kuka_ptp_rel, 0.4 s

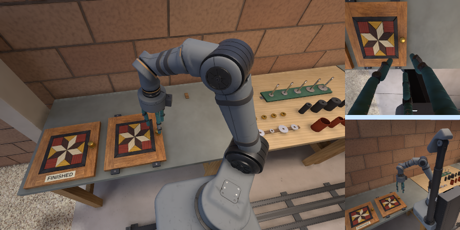R joints 42 -90 22 97 -20 72 165, 415 159 194, -1 0 -100, 67 -74 -1, 60. Torso joints 781. Base. Head -10 52. Camera 14 156 768, 61 -11 -79, -17 -99 0

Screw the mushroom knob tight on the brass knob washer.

END
